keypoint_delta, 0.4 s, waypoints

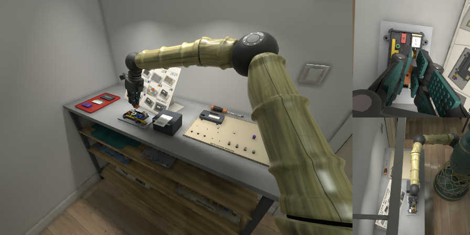R -238 379 734, -23 95 19, 63 0 77, 11. Base. Camera 490, 0 55 83, 100 0 0

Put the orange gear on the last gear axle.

R496523503505499509491499493 B500500500
